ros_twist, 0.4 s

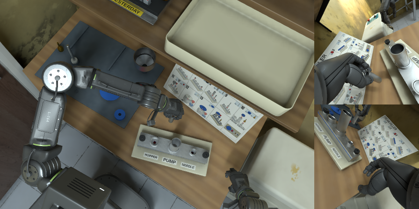R 453 -338 127, 0 0 -100, 77 64 0, 33, tips 13 17 104, 20 62 105, 5 62 105, -8 34 55, -18 32 50. L 515 -14 177, 0 0 -100, -61 79 0, 11, tips 13 -27 104, 20 -51 105, 5 -50 104, -9 -35 47, -18 -35 43. Base. Camera 182 -125 1251, 29 17 -94, 60 -79 5

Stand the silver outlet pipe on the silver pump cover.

right_twist: {linear: {x: 0.000, y: -0.001, z: 0.000}, angular: {x: 0.00, y: 0.00, z: 0.00}}
right_gripper: {position: 0.033}
right_thumb: {thumb_x: 0.000, thumb_y: 0.000, thumb_z: 0.000}
right_index: {index_x: 0.000, index_y: 0.000, index_z: 0.000}
right_middle: {middle_x: 0.000, middle_y: 0.000, middle_z: 0.000}
right_ring: {ring_x: 0.000, ring_y: 0.000, ring_z: 0.000}
right_little: {little_x: 0.000, little_y: 0.000, little_z: 0.000}
left_twist: {linear: {x: -0.062, y: -0.223, z: 0.003}, angular: {x: 0.00, y: 0.00, z: 0.00}}
left_gripper: {position: 0.000}
left_thumb: {thumb_x: 0.000, thumb_y: 0.000, thumb_z: 0.000}
left_index: {index_x: 0.000, index_y: 0.000, index_z: 0.000}
left_middle: {middle_x: 0.000, middle_y: 0.000, middle_z: 0.000}
left_ring: {ring_x: 0.000, ring_y: 0.000, ring_z: 0.000}
left_little: {little_x: 0.000, little_y: 0.000, little_z: 0.000}
cmd_vel: {linear: {x: 0.000, y: 0.000}, angular: {z: 0.000}}
